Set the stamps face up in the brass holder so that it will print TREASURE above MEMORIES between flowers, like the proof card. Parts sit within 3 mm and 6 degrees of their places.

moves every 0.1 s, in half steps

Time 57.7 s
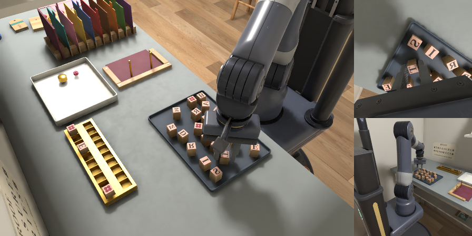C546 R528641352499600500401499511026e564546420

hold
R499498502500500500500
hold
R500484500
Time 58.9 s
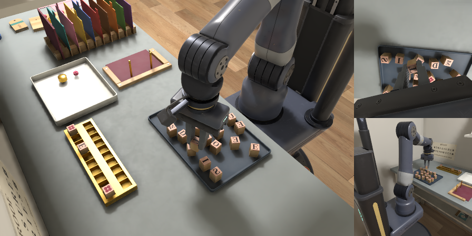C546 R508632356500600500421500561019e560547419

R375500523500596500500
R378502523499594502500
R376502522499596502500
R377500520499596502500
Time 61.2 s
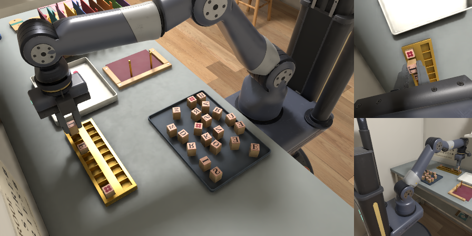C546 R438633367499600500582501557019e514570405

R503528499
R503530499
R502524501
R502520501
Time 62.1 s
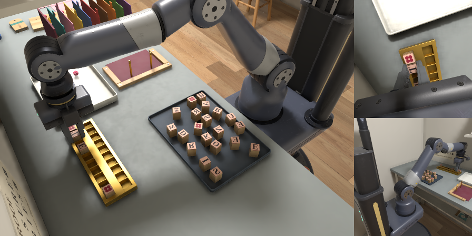C546 R438641366499600500582501557019e514571404

R501500503500500500507
hold
hold
R502488501
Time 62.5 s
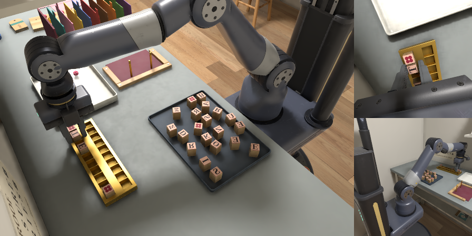C546 R438641367500600500582501557026e514571404

R500470500
R504464502
R512474504500498500500
R528484508500496500500
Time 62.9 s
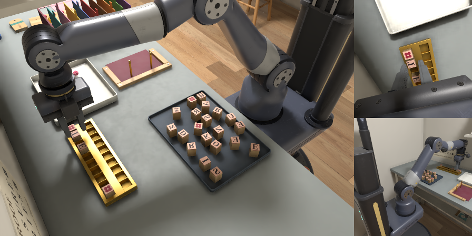C546 R439636367499600500582501558026e515569405

R550494512500494500500
R576498519500490500500
R604500525500486500500
R620500528500484500500
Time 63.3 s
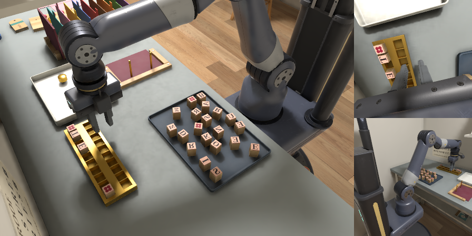C546 R455635370499600500577501564026e528559410

R622500529500484500500
R624500530500484500500
R623500532501486498500
R624500530501484498500
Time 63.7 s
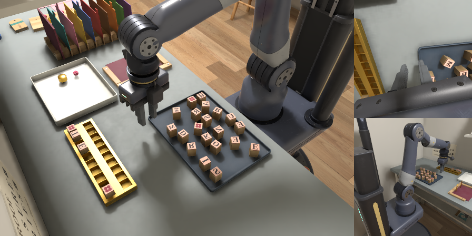C546 R485636378499600500568501573026e550548419

R622502529501484498500
R620500528501484498500
R622500529501484498500
R616500528499486497500
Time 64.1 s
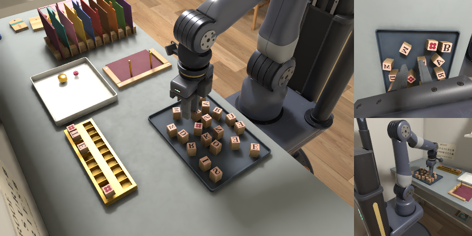C546 R512636384498600500558501581026e570545432

R598500524499488497500
R576498519501490498500
R552498513501494498500
R529498508501496498500
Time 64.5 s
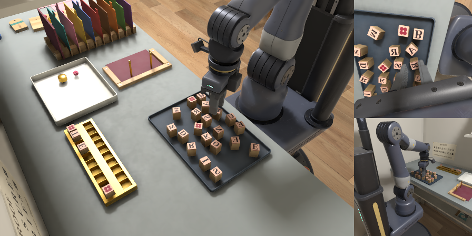C546 R526636387499600500553501585026e582546443

R512500504
R502500501
hold
hold
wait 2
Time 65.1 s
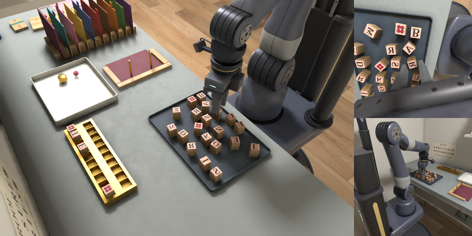C546 R527636388499600500553500585026e582547444

R498498499
hold
hold
hold
R499514502
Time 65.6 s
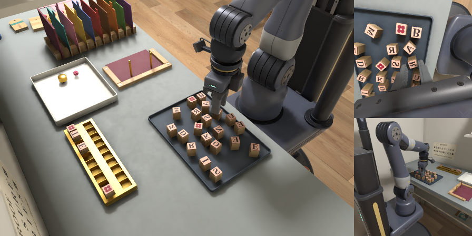C546 R527636387499600500553500585026e582547444

R497526501
R497526501
R499520502
R499512502
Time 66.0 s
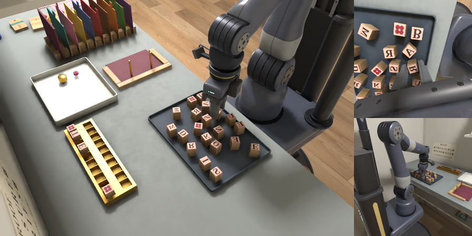C546 R527641388499600500553500585026e580546442

hold
hold
hold
R500500500500500500489
hold
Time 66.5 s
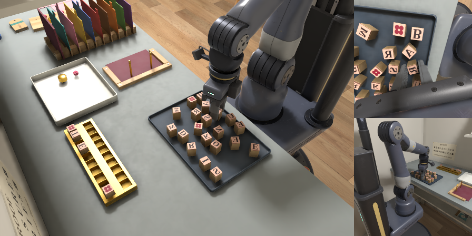C546 R527642388499600500553500585022e580546442

hold
hold
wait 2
R500484500
R500458500
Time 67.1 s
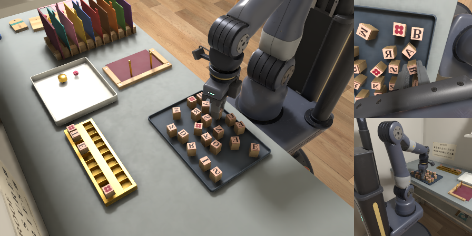C546 R527641388499600500553500585019e581546442

R496450500
R489462499500502500500
R474480493500504500500
R455492488500506500500
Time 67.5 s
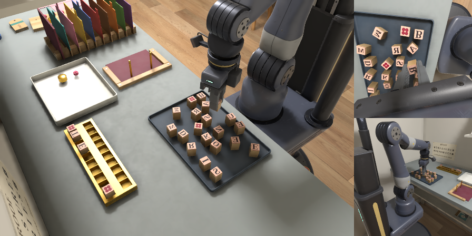C546 R524632387499600500554501584019e581546443

R428500478500510500500
R400502471500514500500
R384502467500516500500
R382502466499516502500
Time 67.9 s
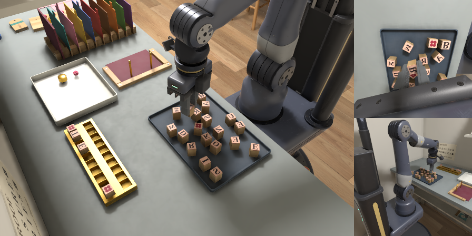C546 R508632382500600500560500580019e567545429

R381502465499516502500
R381502465499516502500
R381502465499516502500
R382500466499516502500
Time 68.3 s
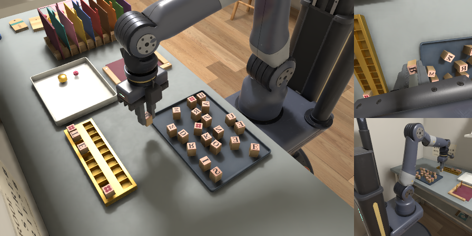C546 R478633373500600500571500571019e546550417

R382500466499516502500
R382500466499516502500
R390500468499516502500
R406500472499512502500
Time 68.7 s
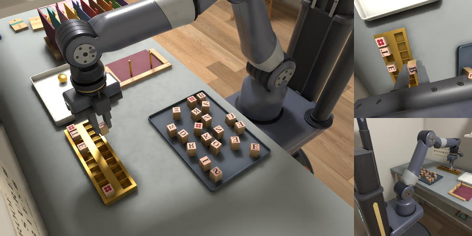C546 R453633366500600499579500562019e526561407

R428498478499510502500
R448498487
R472498492500504500500
R490498497
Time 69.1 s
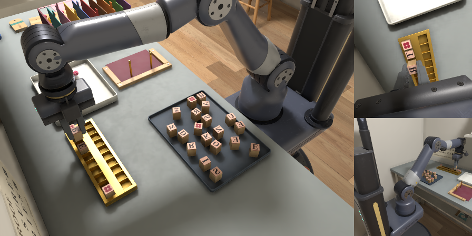C546 R442633362500600499582501558019e516569403

hold
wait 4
R504498502
hold
R504498502
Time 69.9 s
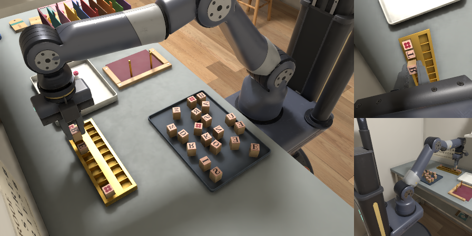C546 R441633362500600499582501557019e516570403

hold
hold
R502514501
R502528501
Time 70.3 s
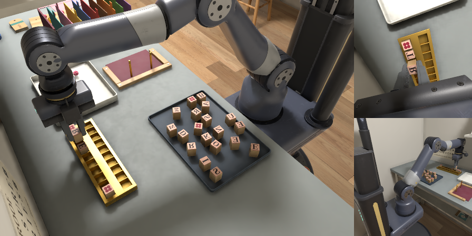C546 R441635362500600500582501557019e516569403

R500530500
R502524501
R502522501
R501516503
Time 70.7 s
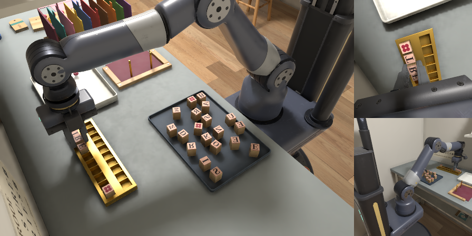C546 R441641362500600499582501557019e515570402

R501508503
hold
R502500501
hold
R502500501500500500510
R502500501500500500507
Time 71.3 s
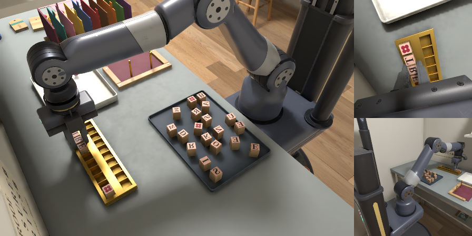C546 R441641362500600500582501557020e515570402

hold
hold
R502496501
R502480501
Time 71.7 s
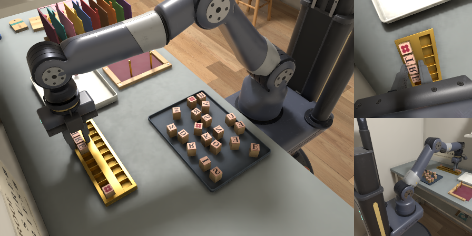C546 R441641362500600500582500557026e515570402

R502464501
R505466503499502502500
R514478507500504500500
R533490515500508500500
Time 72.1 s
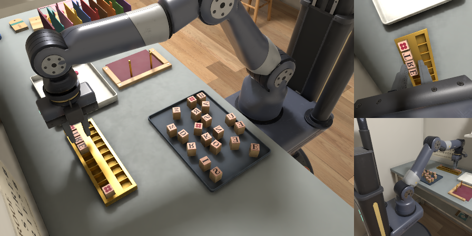C546 R444635363500600500583500555026e517568403

R553496523500512500500
R582498533500518500500
R601500541500524500500
R608500544500526500500
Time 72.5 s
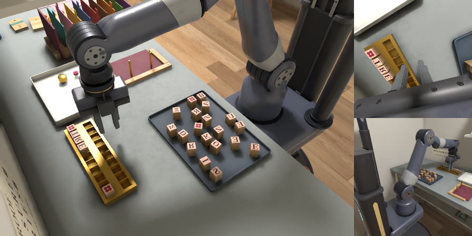C546 R459635369499600500590501544026e531557410

R608500544500524500500
R608500544500524500500
R610500544501526498500
R609500545501526498500
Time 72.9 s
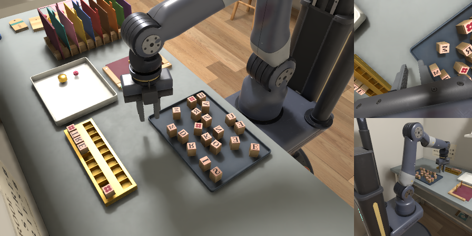C546 R486636380498600500597502524026e551548420

R606502543501524498500
R606500543499524497500
R604500543499524497500
R595500538501522498500
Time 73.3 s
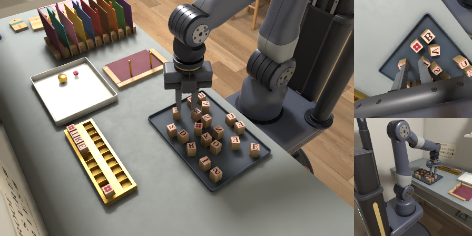C546 R508636389499600499600501506026e571545432

R578500531501518498500
R557498525501514498500
R535498516500508500500
R517500506500504500500
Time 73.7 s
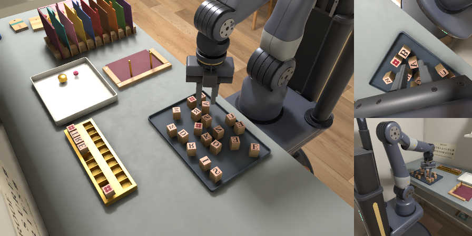C546 R520636394498600499600502497026e582546441

hold
hold
hold
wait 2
R497500501
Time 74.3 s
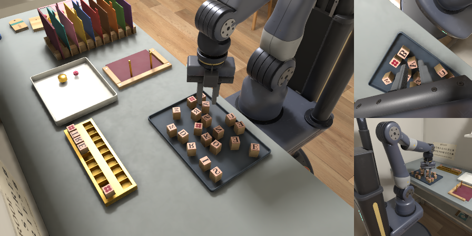C546 R520636394499600500600501497026e583546441

hold
R498500499
hold
hold
R499512502
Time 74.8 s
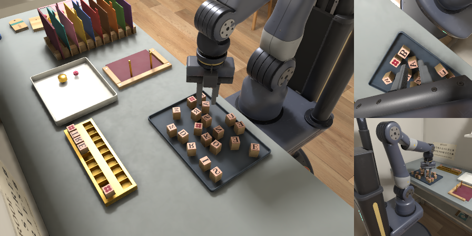C546 R519636393499600500600501497026e582546441

R500524500
R500526500
R500520500
hold
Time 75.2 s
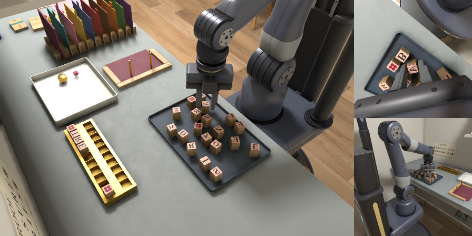C546 R519641393499600500600501497026e580546439

hold
R499500502
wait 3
R500500500500500500489
hold
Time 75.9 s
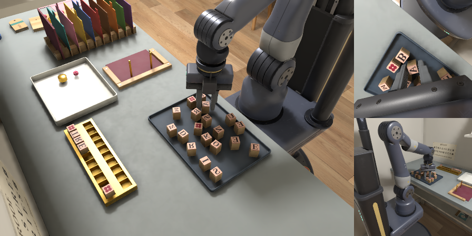C546 R519641393499600500600501497021e580546439

hold
hold
R500484500
R498458499
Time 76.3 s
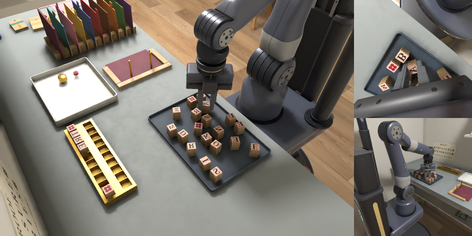C546 R519641393499600500600501497019e581546440

R496450498
R492464498501498498500
R479480489501494498500
R460492477500490500500
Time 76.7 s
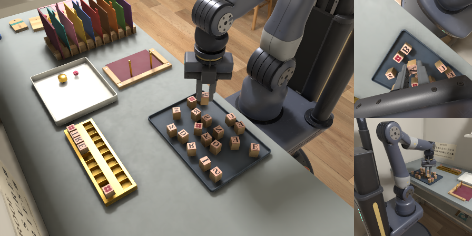C546 R517632392499600500600501499019e581546440

R439500466500484500500
R417502455500480500500
R403502448500476500500
R400502446499474502500
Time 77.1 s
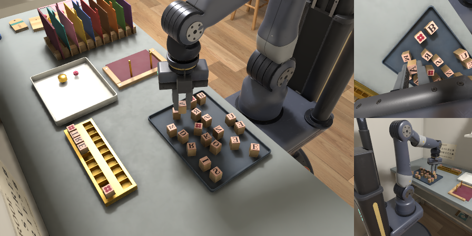C546 R501632383500600500599500513019e565545428

R400502446499474502500
R401502444499474502500
R402502445499476502500
R401502447499476502500
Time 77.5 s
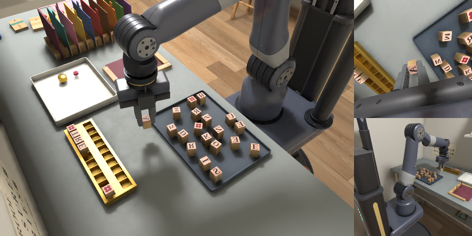C546 R479633370500600500595500532019e546550416

R401500447497474501500
R402500445497474501500
R409500449500476500500
R421498457499480502500
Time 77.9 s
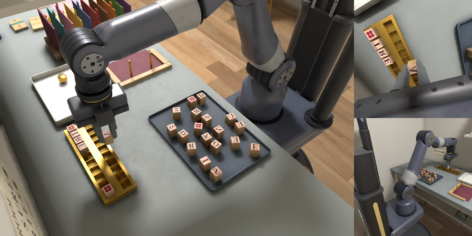C546 R458633359500600500587500550019e527561404

R438498468499484502500
R457498478499490502500
R477498488499494502500
R493498496
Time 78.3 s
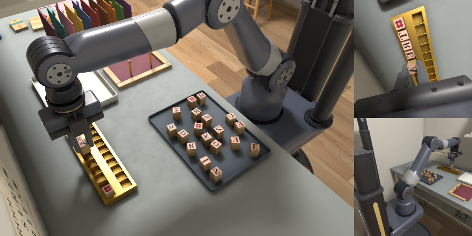C546 R448633353500600500582501557019e519569399

R500498500
hold
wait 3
R503496504
hold
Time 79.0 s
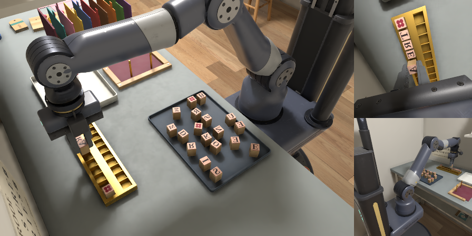C546 R448633353499600499582501557019e519569399

hold
hold
R502514501
R504530500
R504532500
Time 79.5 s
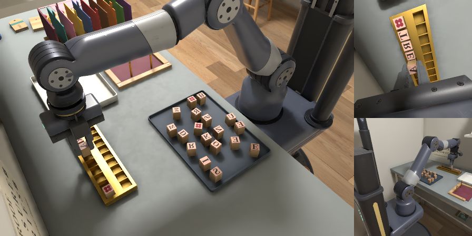C546 R448636353499600499582501557019e519569399

R502524501
R501520503
R501516503
R501508503
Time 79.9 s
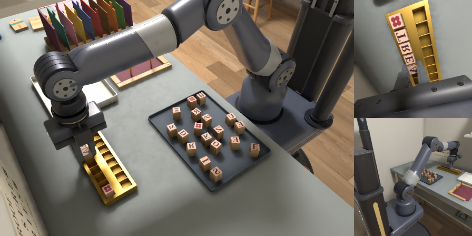C546 R448641353499600499582501557019e518569399

R502502501
hold
hold
R502500501500500500510
R502500501500500500507
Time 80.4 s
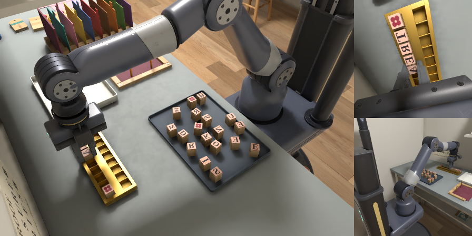C546 R448641353499600499582501557024e518569399

hold
hold
R501488503
R501470503
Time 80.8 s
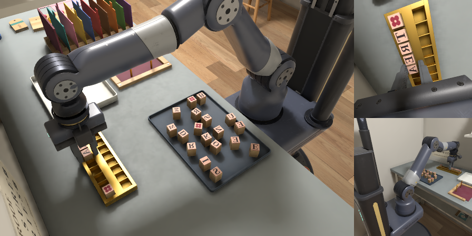C546 R448641353499600500582501557026e518569399

R504462502
R510472503500502500500
R527484509
R547494518500502500500
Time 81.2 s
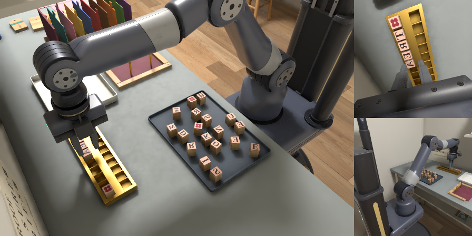C546 R451635354499600500582501557026e521567400

R577498526500504500500
R602500534500506500500
R617498540500506500500
R620500542500506500500
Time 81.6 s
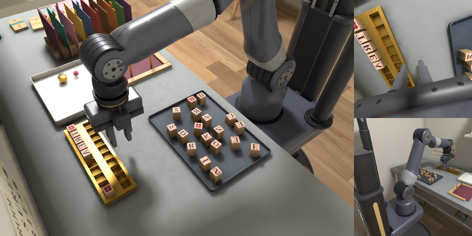C546 R471635360499600500585501553026e538554409

R620500542500506500500
R622500543501506498500
R622500543501506498500
R621502540501506498500
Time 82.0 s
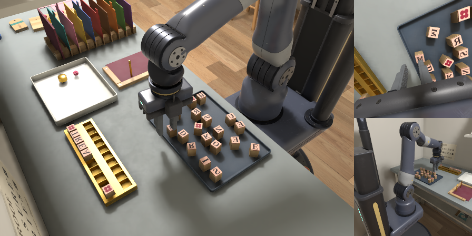C546 R497636369498600500587502550026e558547421

R621502540499506497500
R618500541499506497500
R610498539501506498500
R597498534501506498500
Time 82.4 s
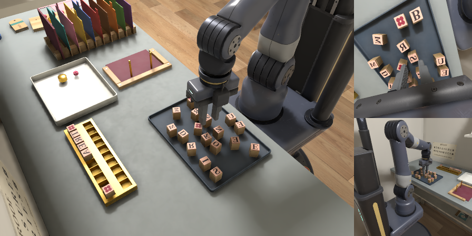C546 R523636378499600499589502546026e575545437

R577500526501504498500
R550500517501502498500
R529498508501502498500
R512498504
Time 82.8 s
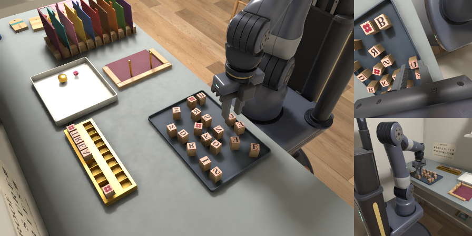C546 R535636382499600500590501543026e581547447

hold
hold
hold
hold
R498500499
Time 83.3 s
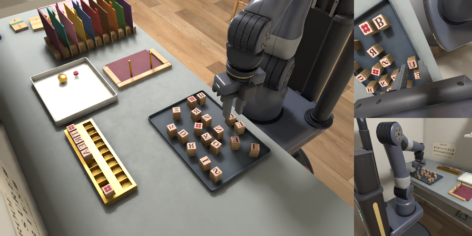C546 R535636382499600500590501543026e581547447

hold
hold
hold
R497512501
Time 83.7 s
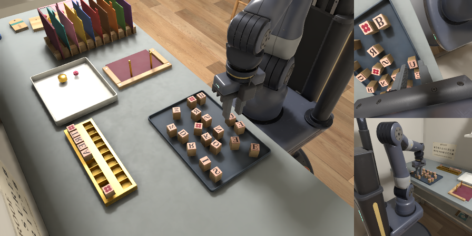C546 R535636382499600500590501543026e581547446

R497524501
R499526502
R501520503
R500510500
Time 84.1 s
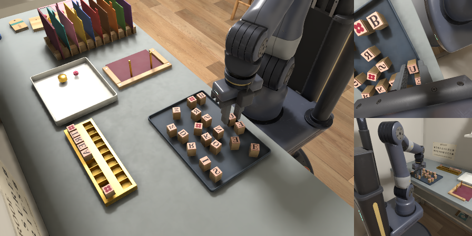C546 R535641382499600500590501543026e579546444

R500504500
hold
hold
R500500500500500500489
hold
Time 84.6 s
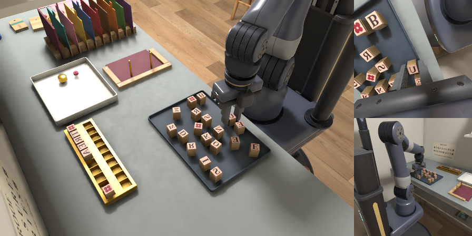C546 R535642382499600500590501543024e579546444

hold
hold
R499494502
R497472501
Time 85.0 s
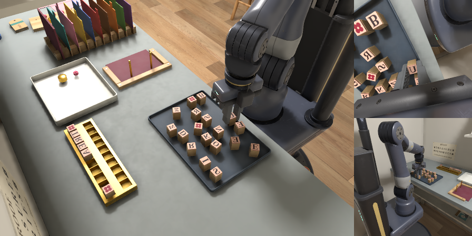C546 R535640382499600500590501543019e579546444

R498450499
R495454497500496500500
R485470494500490500500
R465488484500480500500
